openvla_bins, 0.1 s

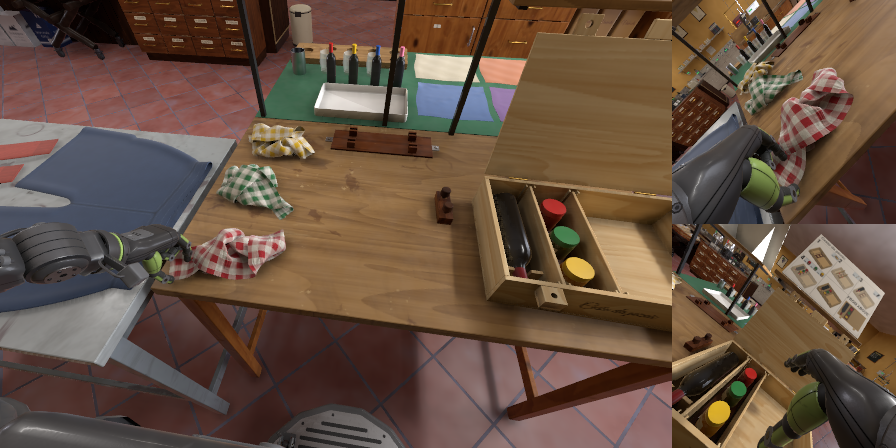R 492 9 386, 2 27 96, 2 -96 27, 96, tips 15 -12 123, 21 106 124, 4 106 125, -13 107 122, -28 104 102. L -321 88 595, 0 62 78, -36 73 -58, 22, tips 15 -21 125, 15 -72 125, 6 -43 74, -10 -40 66, -21 -39 59. Base. Head 8 50. Camera 529, 0 -64 -77

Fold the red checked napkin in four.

128 128 128 128 128 128 255 128 128 128 128 128 128 128 128 128 128 128 128 128 128 128 128 129 129 128 128 128 56 128 128 128 128 128 128 128 128 128 128 128 128 128 128 128 128 128 128 128 128
